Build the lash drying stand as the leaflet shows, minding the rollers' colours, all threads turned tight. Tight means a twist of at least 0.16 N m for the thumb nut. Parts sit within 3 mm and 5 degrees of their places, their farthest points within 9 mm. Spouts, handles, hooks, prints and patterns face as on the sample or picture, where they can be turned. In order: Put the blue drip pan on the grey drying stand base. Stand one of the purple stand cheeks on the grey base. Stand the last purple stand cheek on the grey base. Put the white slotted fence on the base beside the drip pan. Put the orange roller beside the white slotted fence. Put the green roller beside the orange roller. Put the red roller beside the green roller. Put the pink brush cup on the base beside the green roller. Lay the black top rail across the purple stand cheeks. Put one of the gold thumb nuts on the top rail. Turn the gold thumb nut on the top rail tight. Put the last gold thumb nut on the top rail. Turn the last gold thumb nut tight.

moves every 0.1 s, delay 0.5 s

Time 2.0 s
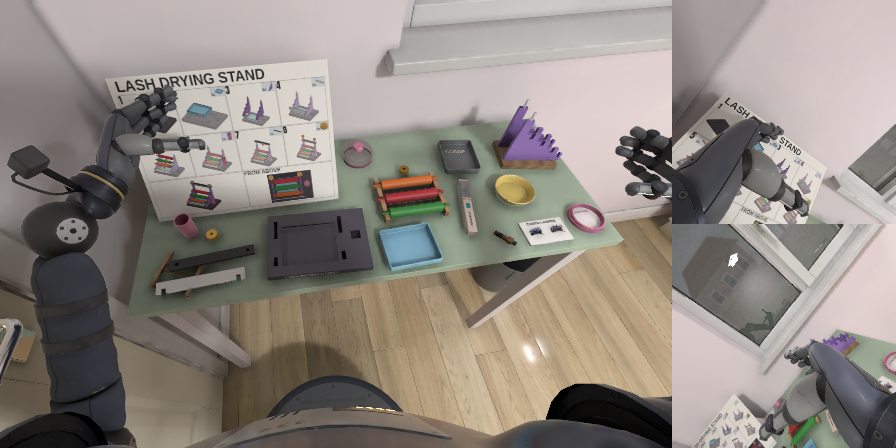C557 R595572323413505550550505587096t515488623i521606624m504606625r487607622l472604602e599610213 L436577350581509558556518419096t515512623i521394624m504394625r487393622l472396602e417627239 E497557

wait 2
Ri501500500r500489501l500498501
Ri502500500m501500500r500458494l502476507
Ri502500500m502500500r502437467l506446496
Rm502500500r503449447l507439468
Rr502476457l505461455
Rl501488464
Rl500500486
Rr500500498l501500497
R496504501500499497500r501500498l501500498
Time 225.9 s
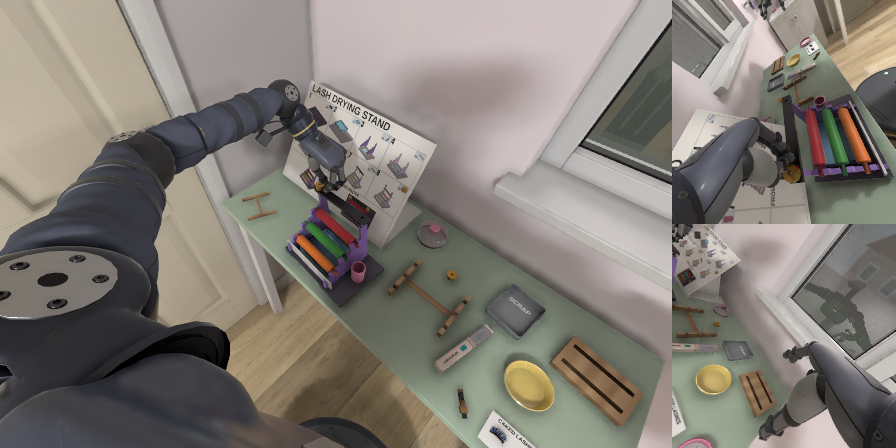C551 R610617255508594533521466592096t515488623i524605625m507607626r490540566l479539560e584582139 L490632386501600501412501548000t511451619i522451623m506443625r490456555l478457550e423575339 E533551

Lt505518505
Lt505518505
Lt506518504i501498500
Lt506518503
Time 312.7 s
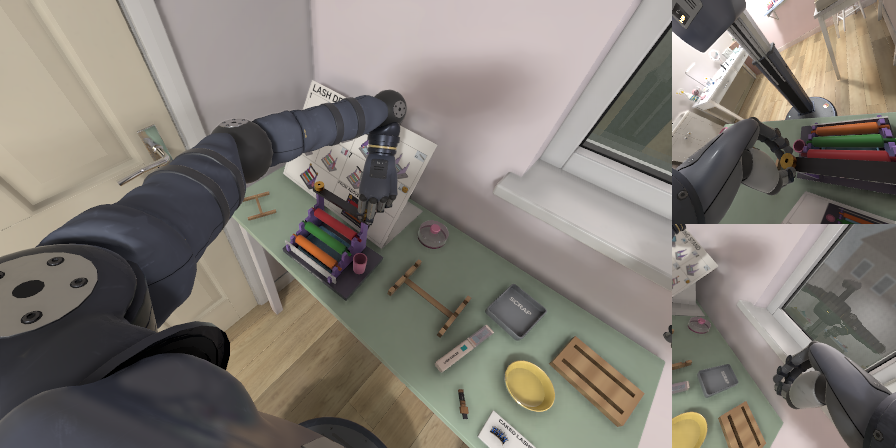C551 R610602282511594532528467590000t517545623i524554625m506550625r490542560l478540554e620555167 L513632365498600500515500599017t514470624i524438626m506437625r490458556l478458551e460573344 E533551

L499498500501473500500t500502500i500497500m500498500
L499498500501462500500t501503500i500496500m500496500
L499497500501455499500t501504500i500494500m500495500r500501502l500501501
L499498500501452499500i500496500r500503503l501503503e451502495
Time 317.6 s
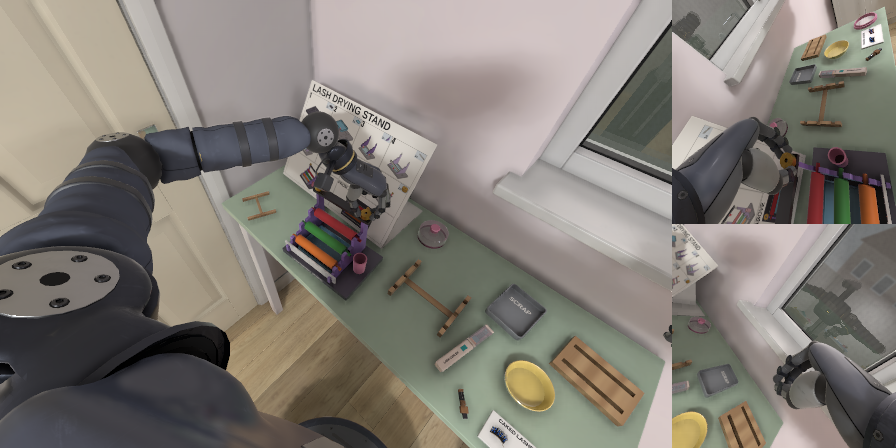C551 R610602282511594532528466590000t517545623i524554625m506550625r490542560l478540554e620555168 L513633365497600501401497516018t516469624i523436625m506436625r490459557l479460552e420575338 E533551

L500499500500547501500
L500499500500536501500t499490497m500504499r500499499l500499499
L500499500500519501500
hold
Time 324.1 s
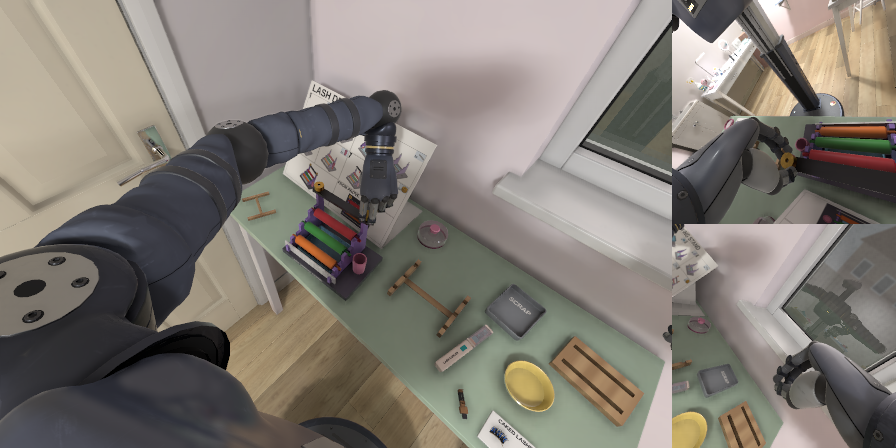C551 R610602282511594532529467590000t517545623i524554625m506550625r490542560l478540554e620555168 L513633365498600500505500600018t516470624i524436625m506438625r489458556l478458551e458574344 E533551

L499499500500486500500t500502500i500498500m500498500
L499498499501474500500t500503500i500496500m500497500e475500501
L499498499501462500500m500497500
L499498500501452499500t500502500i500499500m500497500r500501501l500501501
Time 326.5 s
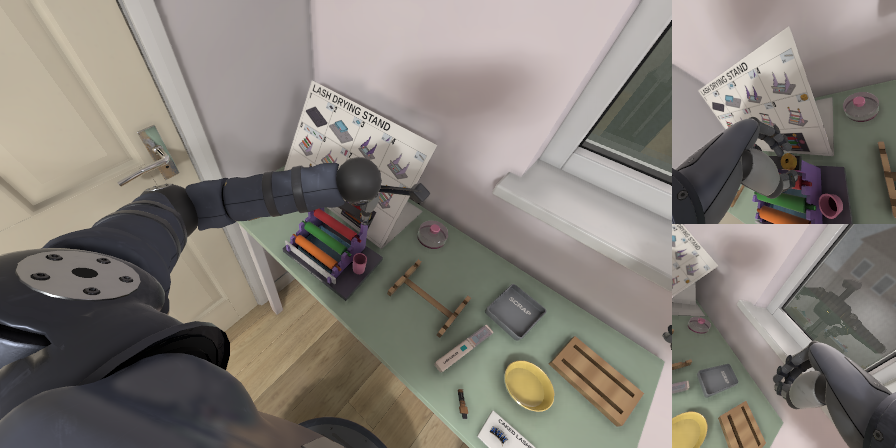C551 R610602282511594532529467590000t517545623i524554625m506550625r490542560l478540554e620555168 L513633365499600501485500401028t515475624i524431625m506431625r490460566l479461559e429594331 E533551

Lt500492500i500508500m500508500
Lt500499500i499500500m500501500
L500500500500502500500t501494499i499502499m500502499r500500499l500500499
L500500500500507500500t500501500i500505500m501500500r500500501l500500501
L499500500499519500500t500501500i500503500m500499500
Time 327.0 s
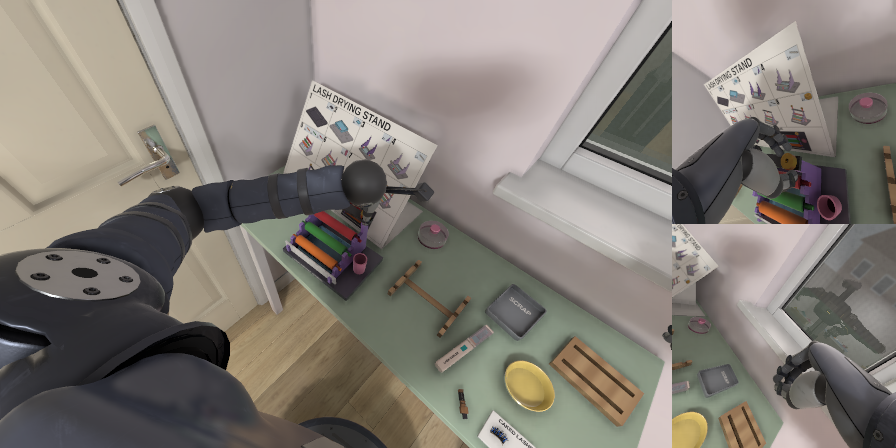C551 R610602282511594532528467590000t517545623i524554625m506550625r490542560l478540554e620555168 L513633365498600501488501401028t515475624i524431625m506431625r490460566l479461559e431595331 E533551

L499500500499531501500i500503501r500500501l500500501
L499500499499542500500t500497500i500499500m500501500r500500499l500500499
L499500499499549500500t501492498i500502499m500504499r500500497l500500497
L499499500499549500500t501489497i499504498m500506498l501500497e478471505
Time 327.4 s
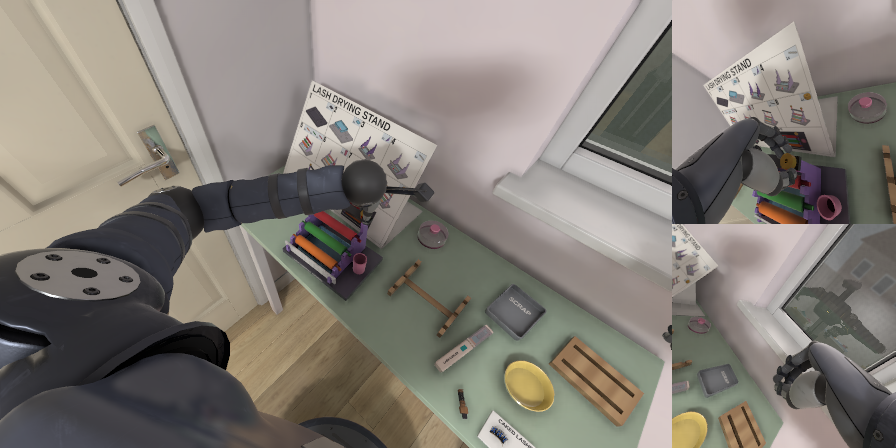C551 R610602282511594532528467590000t517545623i524554625m506550625r490542560l478540554e620555168 L513633365498600501487501401023t515472624i523434625m506434625r490460566l479461559e431595331 E533551

L500499500499546500500r500500497e488465511
L500499501499543499500t500491498i499504499m500506498r500500497l501499497e497466513
L500499502499540499500r500500497
L500498502499539499500t499491498m500505499r500500497
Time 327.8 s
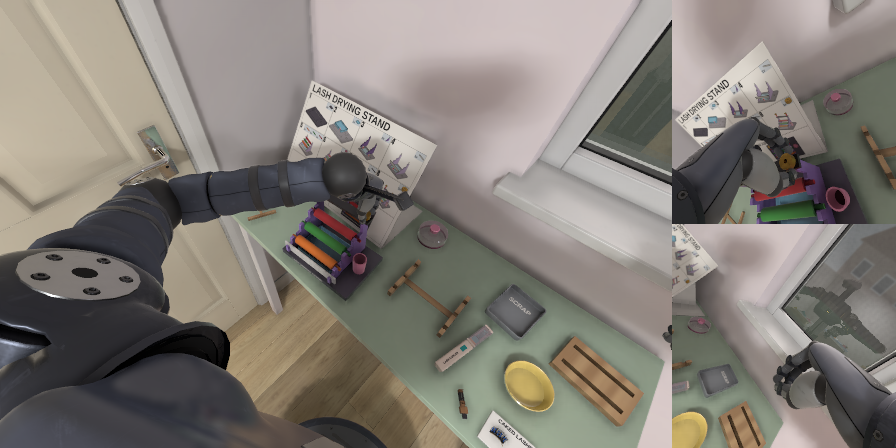C551 R610602282511594532528467590000t517545623i524554625m506550625r490542560l478540554e620555168 L513633365497600500446499416022t515472624i524436626m506434625r490460566l478461560e421589331 E533551

L500499501498541500500r500500497l500500498
L500499501499544500500
L501499500499548500500r500499497l500500498
L501499500499551500500
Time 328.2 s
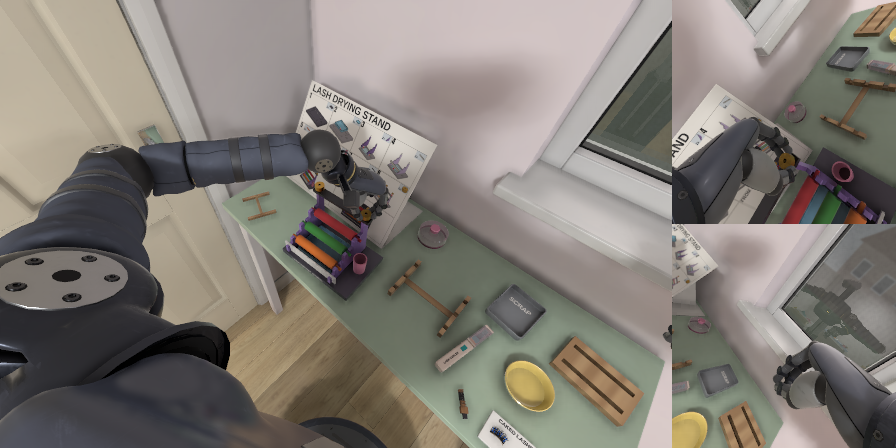C551 R610602282511594532529467590000t517545623i524554625m506550625r490542560l478540554e620555168 L513633365497600501404497471018t516469623i523437625m506435625r490460562l479461556e416575335 E533551

L501499500499552500500
L501499500499553501500m500505498r499499499l500499499e553492511
L501499500499550501500
L501499500500545501500
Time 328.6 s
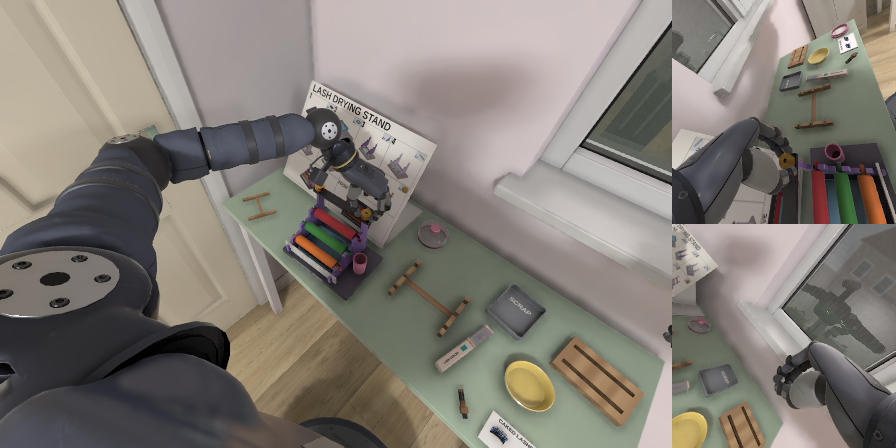C551 R610602282511594532528466590000t517544623i524554625m506550625r490542560l478540554e620555168 L513633365498600501405497532018t516469624i523437625m506435625r490460559l479460554e424576338 E533551

L501499499500532501500t498491497r500498499l500499499
L500499499500515501500
hold
L500499500
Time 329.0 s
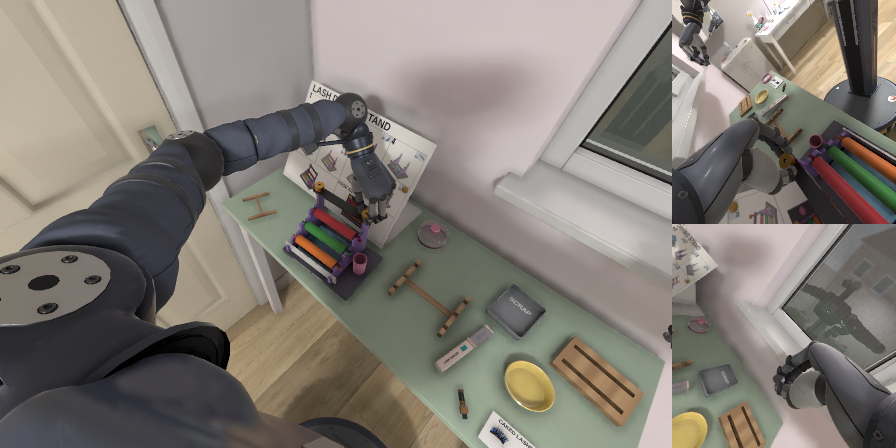C551 R610602282511594532529467590000t517544623i524554625m506550625r490542560l478540554e620555167 L513633365499600500455499589018t516469624i523437625m506435625r490459557l479460552e444576343 E533551

hold
hold
hold
hold
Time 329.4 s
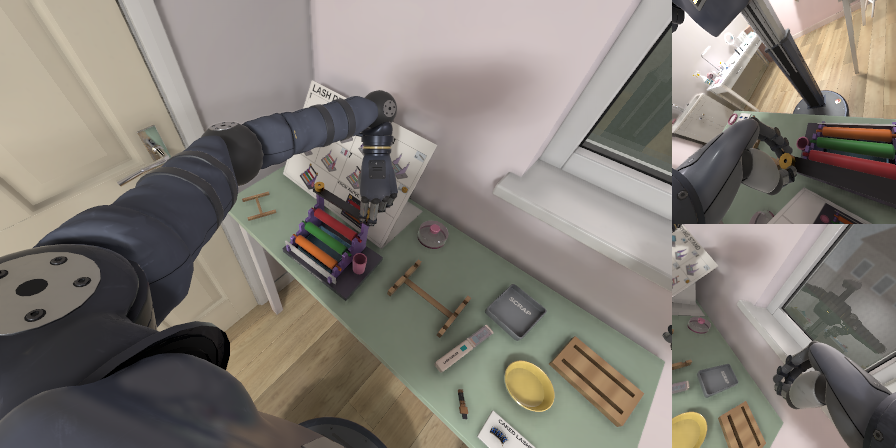C551 R610602282511594532529467590000t517545623i524554625m506550625r490542560l478540554e620555167 L513633365499600500500500600018t516469624i523437625m506435625r490457556l478458551e456574344 E533551

L500498499
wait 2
L500498499500498500500t499494498i500502499m500504498e497497501
L500498499500494500500t500498500i500501500m500501500e494498501
L500498500501484500500t500501500i500499500m500499500
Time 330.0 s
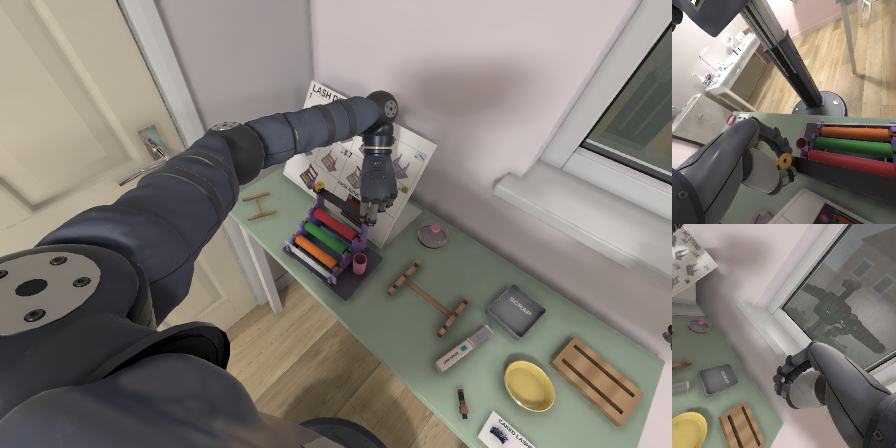C551 R610602282511594532528467590000t517544623i524554625m506550625r490542560l478540554e620555167 L513633365498600500500500600018t515469624i523437625m506435625r490457556l478458551e457574344 E533551

L500497500501472500500t500502500i500497500m500498500
L499497500501460500500t500503500i500496500m500496500e462503498
L499498500501451500500m500497500
L498499500501447499500i500498500r500501502l500501501
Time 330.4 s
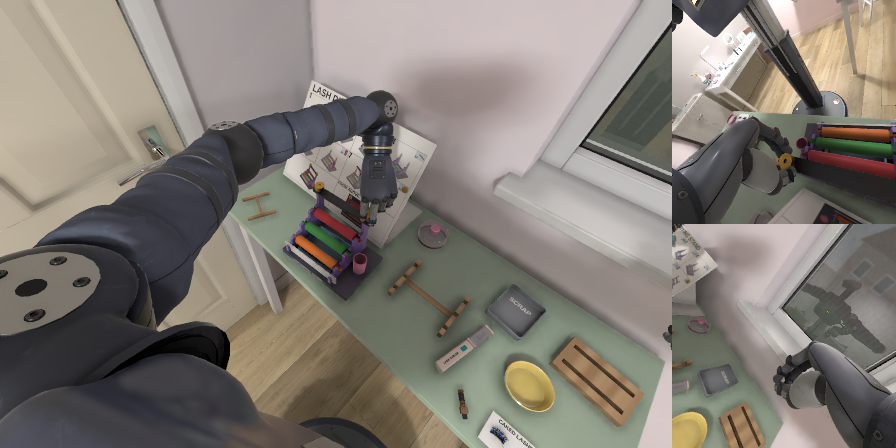C551 R610602282511594532529467590000t517544623i524554625m506550625r490542560l478540554e620555167 L513633365498600500499500600018t515469624i523438625m506435625r490457556l478458551e456574344 E533551

L499500499501447499500t500502500i500498500r500503503l500502504e449498489
L499500499501450499500r500502507l501503504
L500500499501453499500r500500505l501501505
L500500499501455499500r500500503
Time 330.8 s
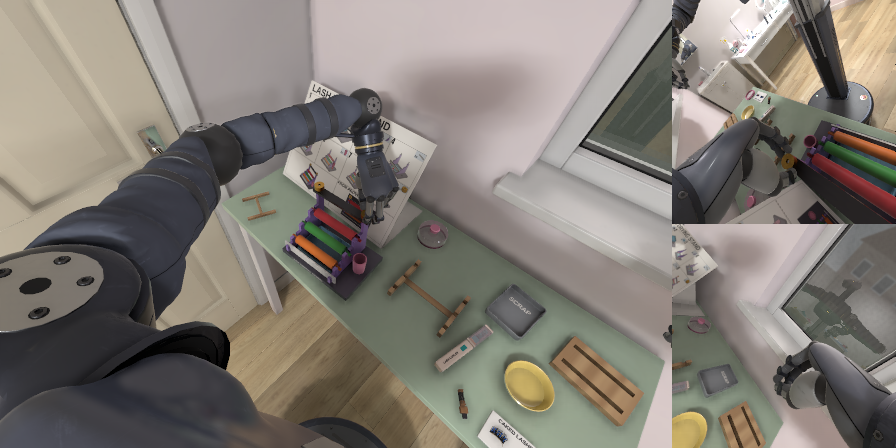C551 R610602282511594532528466590000t517544623i524554625m506550625r490542560l478540554e620555168 L513632365498600501460498592023t515472624i524435625m506433625r490457556l478458551e446575344 E533551

L500501499501458499500r500500502l500500503e479500490
L500500499501459499500r500500502e486514488
L500500499500458499500r500500502l500500502e496527487
L500500500501456500500r500500502e504536486
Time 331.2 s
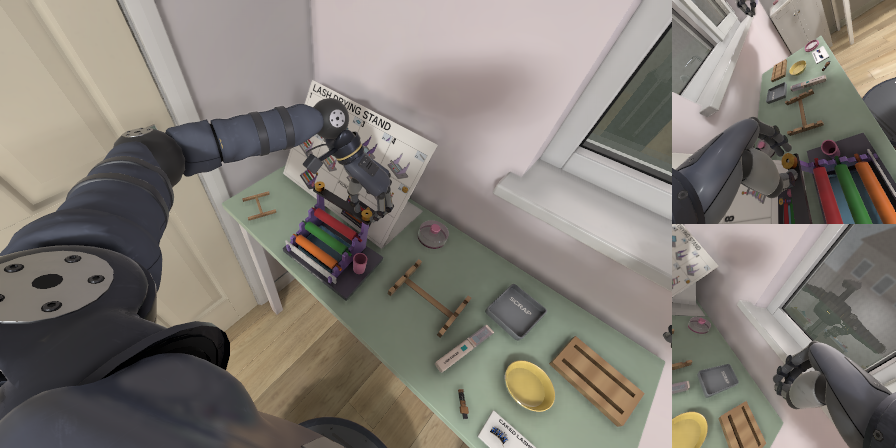C551 R610602282511594532528467590000t517544623i524554625m506550625r490542560l478540554e620555168 L513632365497600501407497537028t515474624i524432625m506431625r490459559l478460554e425574340 E533551

L500500501501452500500l501500501
L500501501501449500500r500501501
L501502501501450500500
L501503501501455500500
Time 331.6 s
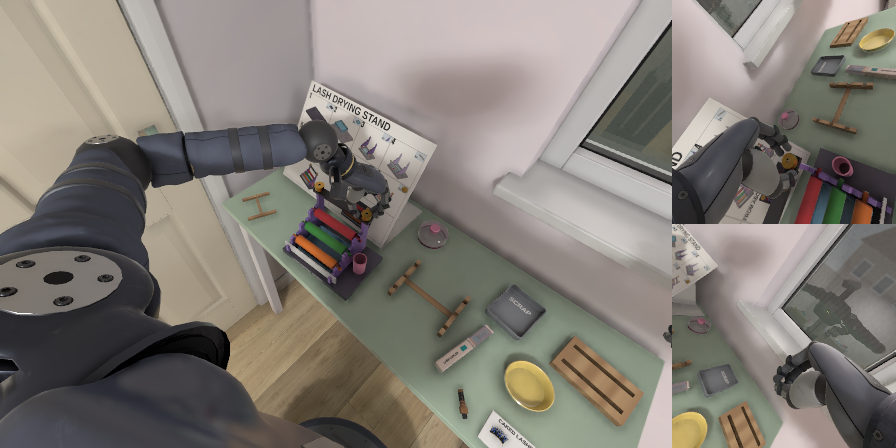C551 R610602282511594532528466590000t517544623i524554625m506550625r490542560l478540554e620555168 L513632365498600501404498473028t515475624i524432625m506431625r490459564l478461558e415575335 E533551

L500504500501470501500
L499502499500487502500
hold
hold
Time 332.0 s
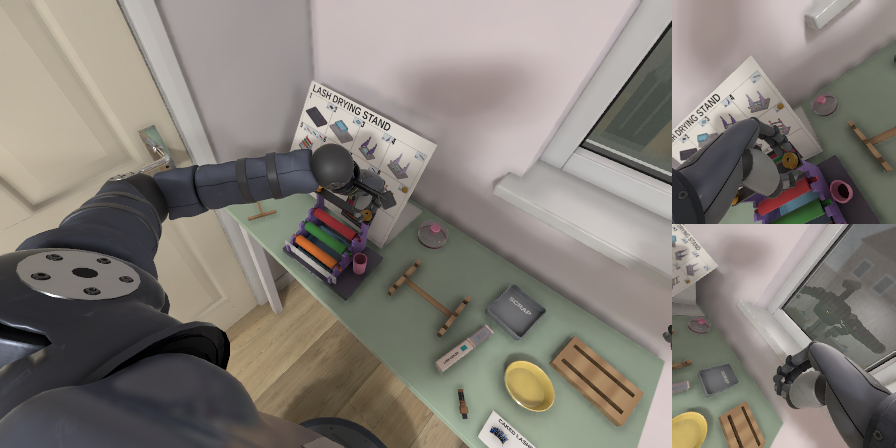C551 R610602282511594532528467590000t517544623i524554625m506550625r490542560l478540554e620555168 L513632365498600500445499417028t515475624i524432625m506431625r490459566l479461559e420589331 E533551

L500501500
hold
Lt500495500i500505500m500506500
L500500500500501500500t500496500i500504500m500503500
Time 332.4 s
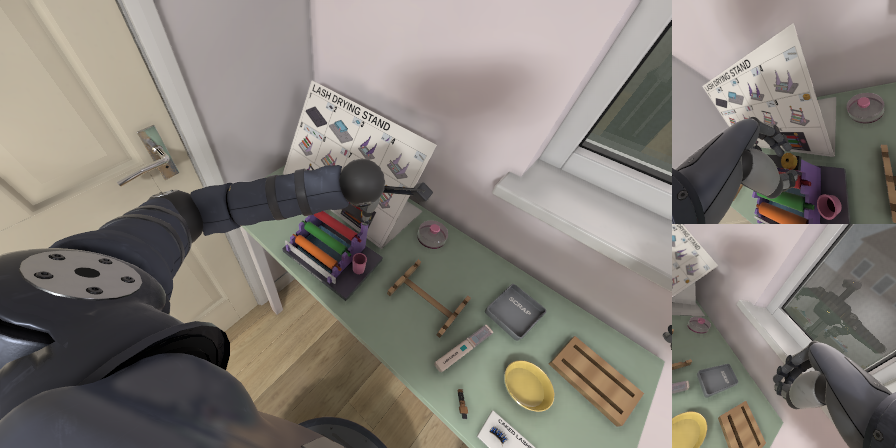C551 R610602282511594532529467590000t517544623i524554625m506550625r490542560l478540554e620555168 L513633365499600501487500401028t515475624i524432625m506431625r490460566l479461559e430596330 E533551

Lt501490498i499504499m500505498r500500499l500500499
L499500500500503500500t502480493i499510497m499509496r500500497l500500497
L499500500500508500500t503474490i498513496m499512495
L500499500500521500500t502477491r500500497
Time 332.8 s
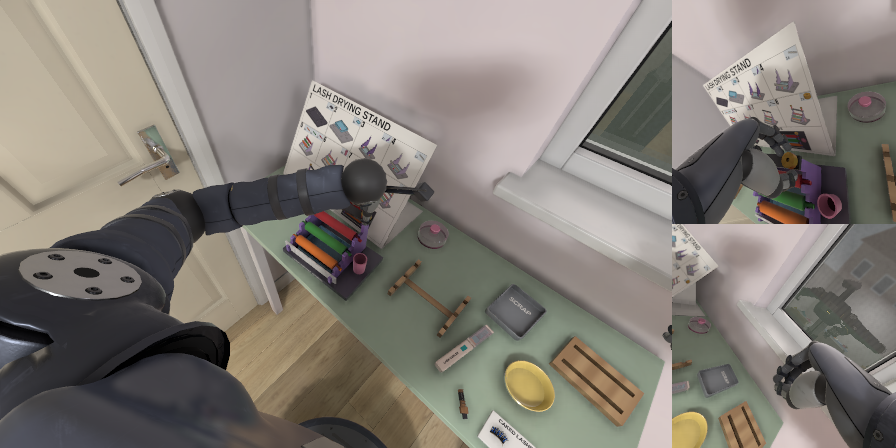C551 R610602282511594532528467590000t517544623i524554625m506550625r490542560l478540554e620555168 L513633365498600500487500401028t515475624i524432625m506431625r490460566l479461559e431596330 E533551

L500499500499533500500t502481494i498511497m500509497r500500497l501499498
L499500500499542500500t502479492i498512496m500510496l501499498
L499500500499546500500t502475490i498514495m500511495r500500497l501499498
L500500500499546500500t502472488i498515494m500513494l500500498
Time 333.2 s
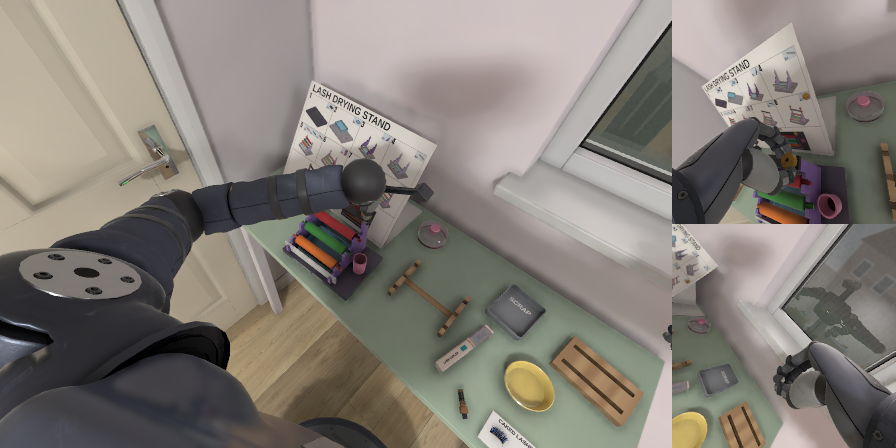C551 R610602282511594532529467590000t517544623i524554625m506550625r490542560l478540554e620555168 L513633365498600500485500401018t515469623i523435625m506436624r490460565l479461558e430596330 E533551

L500500500499544499500r500499497l500500498e488475507
L500499500498543499500i498515495l500500498
L500499500498542500500r500499498l500499498
L500500500499543500500
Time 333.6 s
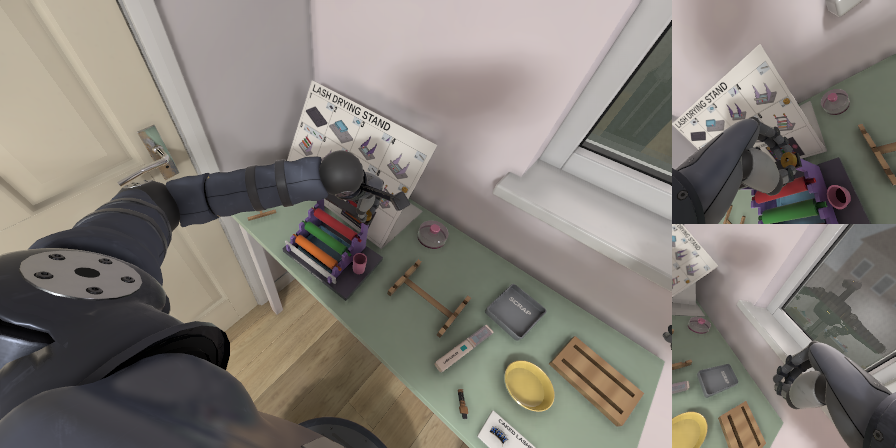C551 R610602282511594532528466590000t517544623i524554625m506550625r490542560l478540554e620555168 L513633365497600501443499418016t516468623i523436625m506437624r490460561l479460555e421590331 E533551

L500500500499545500500
L500499499499541500500r499499499l500499499
L500499499499534500500
L500499499500522500500t502476491i498513496m499511496r500499499
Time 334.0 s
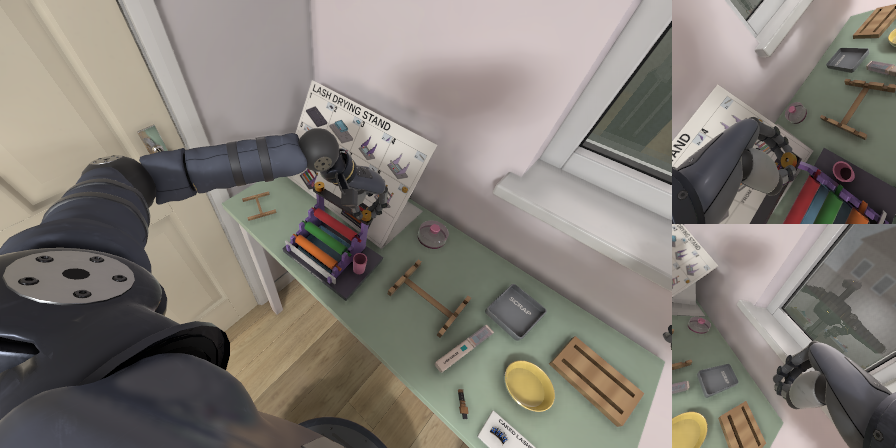C551 R610602282511594532529467590000t517544623i524554625m506550625r490542560l478540554e620555167 L513633365497600501404498472016t515468623i523436624m506437624r490459558l479460553e416580333 E533551

L500499499500510500500t501481493i499510497m500508497r500498499
hold
hold
Lt501478492i498511496m499510496
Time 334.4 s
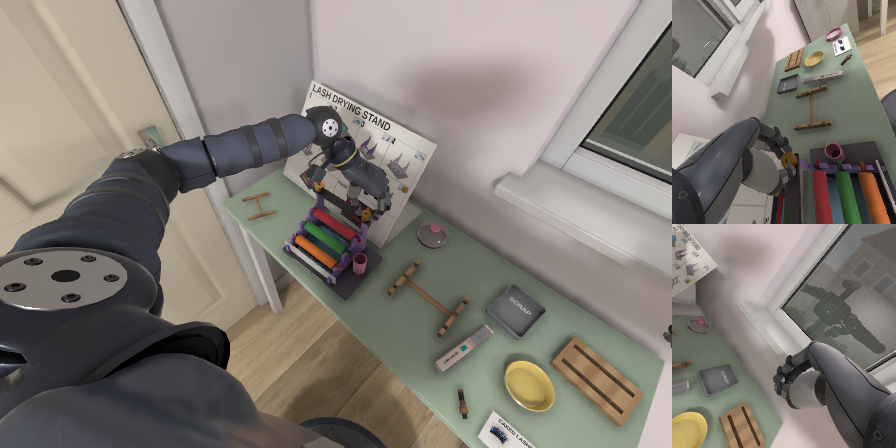C551 R610602282511594532529467590000t517544623i524554625m506550625r490542560l478540554e620555167 L513633365498600500406498534016t515468623i523436625m506437624r490459557l478459551e425581337 E533551

Lt502475490i498513495m499511495
Lt502477491i498512496
Lt502481493i498509497m500508497
hold
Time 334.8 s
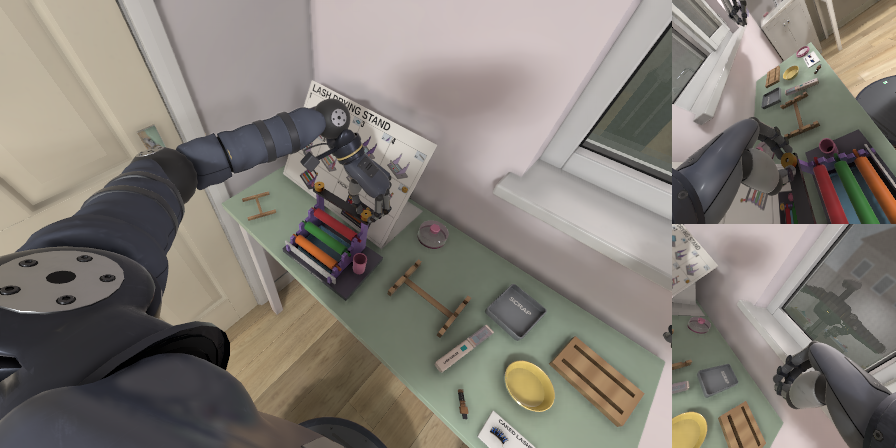C551 R610602282511594532529467590000t517544623i524554625m506550625r490542560l478540554e620555167 L513633365498600500415498553016t515468623i524436625m506437624r490457556l478458551e430581338 E533551

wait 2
L500499499500504500500
L500499499500508500500
L500500499500514500500
L500500499500518500500
L500500499500520500500t502479492i499511496m500509496
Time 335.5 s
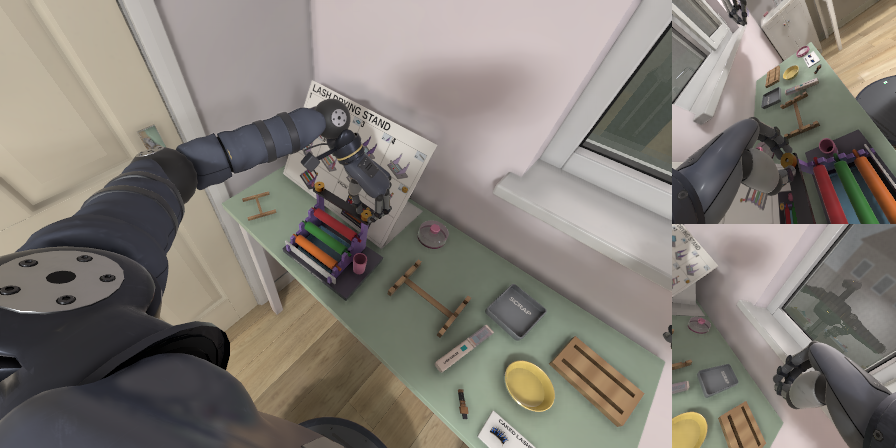C551 R610602282511594532529467590000t517544623i524554625m506550625r490542560l478540554e620555167 L513633365498600500415498553016t515468623i523436625m506437624r490457555l478458551e430581338 E533551

L500500499500520500500t501481493i499510497
L500499499500516501500t502478492i498511497m500510496
L499499499500511501500t502475490i498513496m500511495
Lt503472488i498515495m500513495
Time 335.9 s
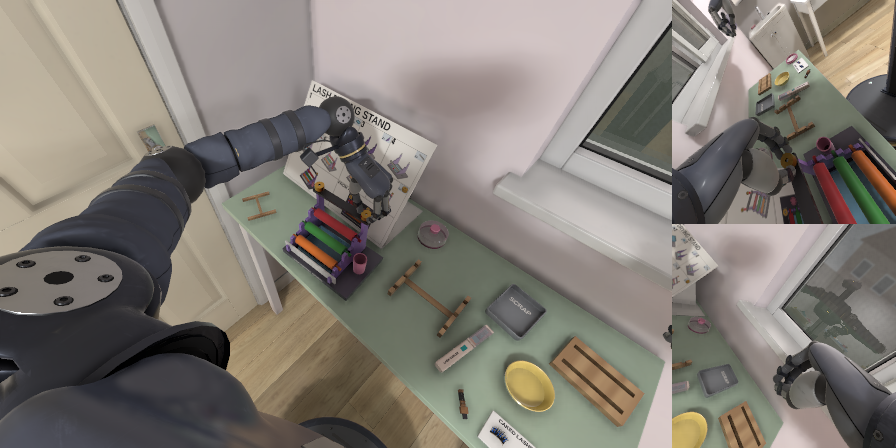C551 R610602282511594532529467590000t517544623i524554625m506550625r490542560l478540554e620555167 L513633365498600501424498566016t515468623i523436625m506437624r490457555l478458551e433582339 E533551

L500500499500502500500
hold
L499500499
hold
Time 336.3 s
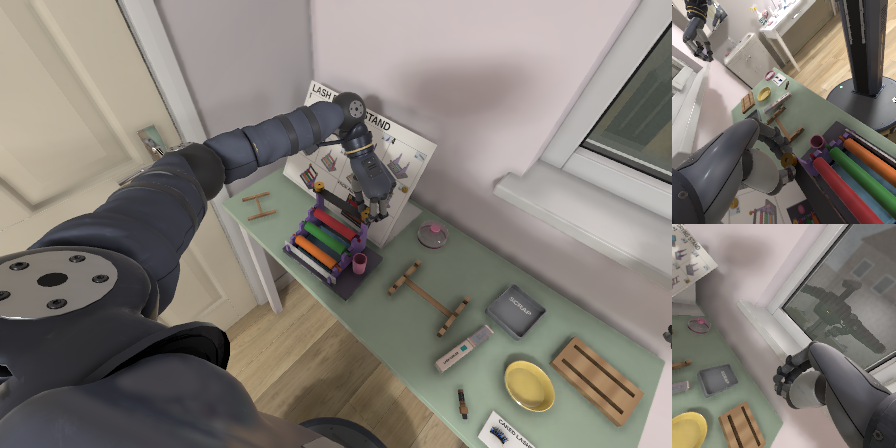C551 R610602282511594532529467590000t517544623i524554625m506550625r490542560l478540554e620555167 L513633365498600501444498583016t515468623i523437625m506437624r490457555l478458551e440581341 E533551

hold
L499500499500503500500
L499500499500508500500
L500500499500512501500
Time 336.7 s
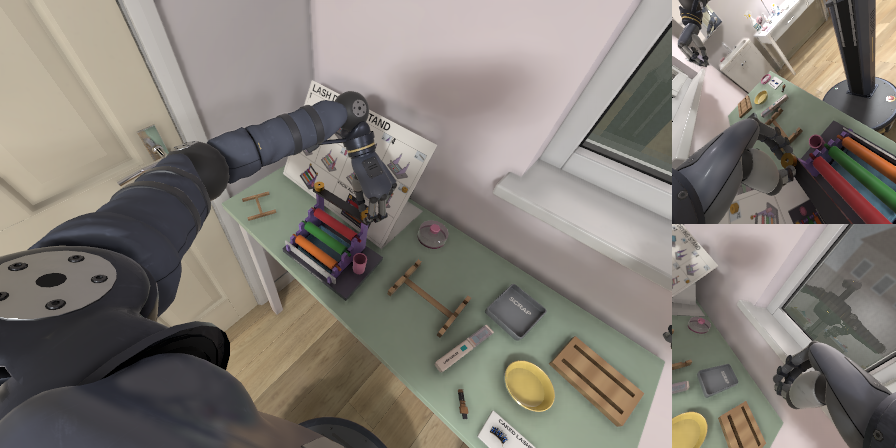C551 R610602282511594532529467590000t517544623i524554625m506550625r490542560l478540554e620555167 L513633365498600501447498585015t515468623i524437625m506438624r490457555l478458551e442581341 E533551

L500500499500514501500
L500500499499516501500
L499500499499516500500
L499500499500513500500
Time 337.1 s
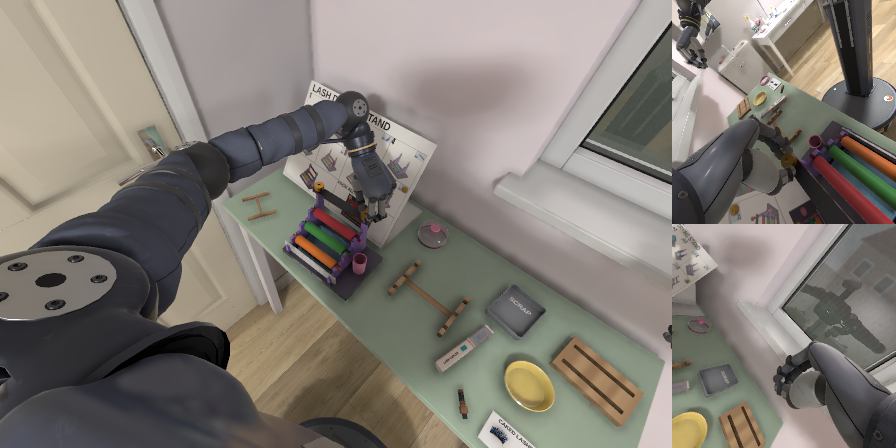C551 R610602282511594532529467590000t517544623i524554625m506550625r490542560l478540554e620555167 L513633365499600501450499587015t515468623i524437625m506438624r490457555l478458551e442581341 E533551

L499500499501510501500
L499500499500506501500
hold
hold
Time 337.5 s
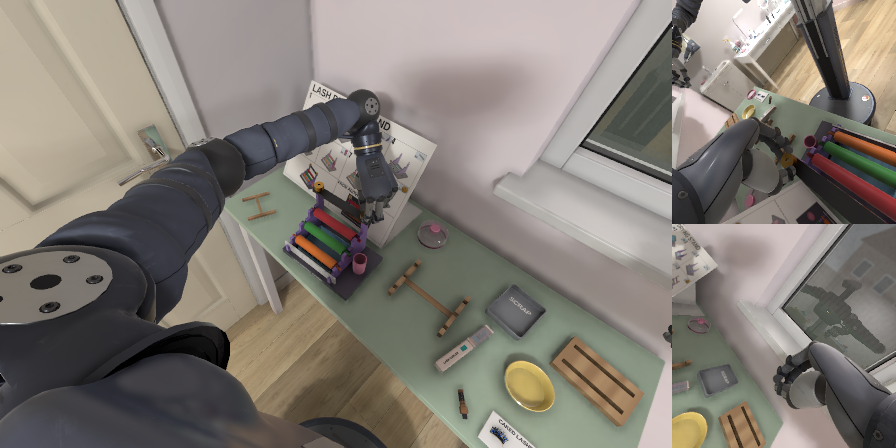C551 R610602282511594532529467590000t517544623i524554625m506550625r490542560l478540554e620555167 L513633365498600500470499595015t515468623i524437625m506438624r490457555l478458551e449580342 E533551

Lt501478492i498510497m500509496
L499500499500499500500t500492498i499504499m500503499
L499500499501497500500t500501500i500499500m500499500e496497502
L499500499501494500500t500502500i500498500m500498500
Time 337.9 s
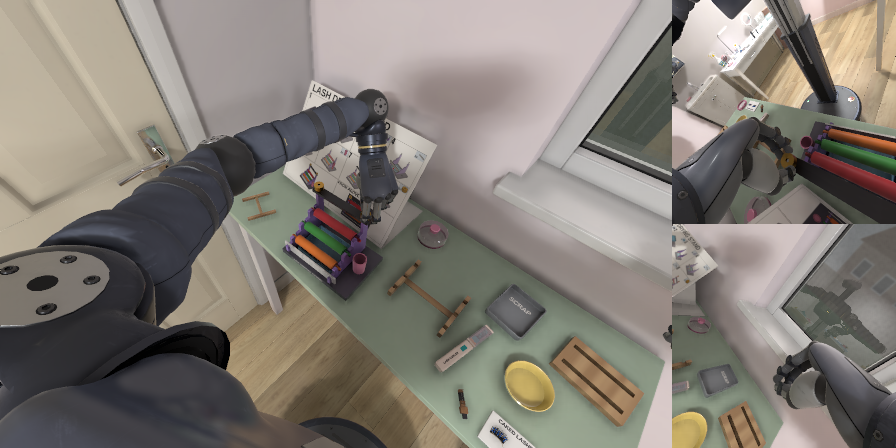C551 R610602282511594532529467590000t517544623i524554625m506550625r490542560l478540554e620555167 L513633365498600500482499598015t515468623i524437625m506438624r490457555l478458551e453579343 E533551

L499499500500484500500t500502500i500496500m500496500
L499498500500472500500t501503500i500495500m500496500
L499498499501460499500t501504500i500497500m500496500r500502504l500502503
L499498500501452499500i500498500l500501503
L499498500501449499500t500502500r500502507l501502506e451501489
L500499500501449499500r500500504l501501503
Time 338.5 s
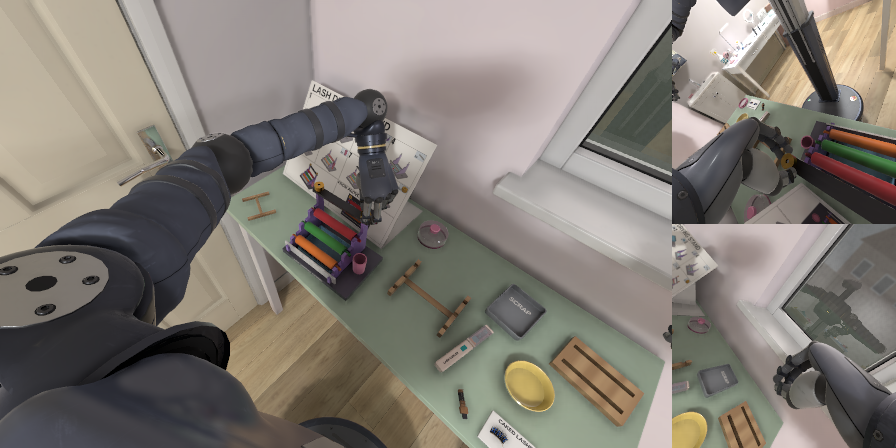C551 R610602282511594532529467590000t517544623i524554625m506550625r490542560l478540554e620555167 L513633365498600501478499597020t515471624i524436625m506436625r490457555l478458551e451578343 E533551

L500500499501451499500m501499501r500500502
L500499499501454499500r500500502l500500502
L500500499501456499500i499499500e478503488
L501500499501456499500r500500502e489520484
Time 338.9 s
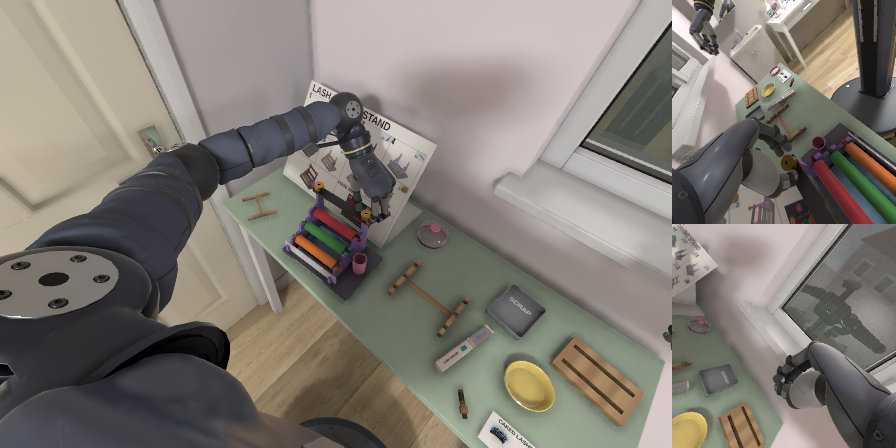C551 R610602282511594532528467590000t517544623i524554625m506550625r490542560l478540554e620555167 L513632365497600501429498571028t515475624i524432625m506432625r490458558l478459553e436581340 E533551

L501501499501457499500r500500502l500500502e498528484
L500502500501462500500
L500503501500472500500r500501501
L500502501500486500500r500501501l501501500
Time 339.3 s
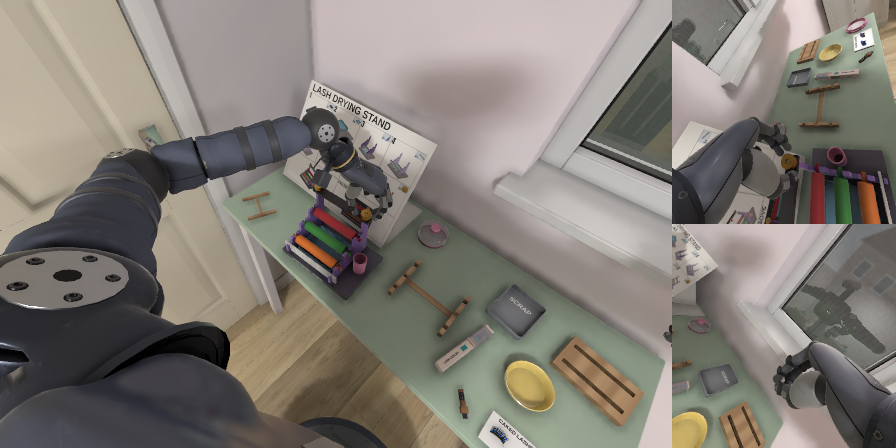C551 R610602282511594532528467590000t517544623i524554625m506550625r490542560l478540554e620555168 L513632365497600501400497504030t515476624i524431625m507431625r490459562l479460557e419579335 E533551

hold
L500500500
hold
hold
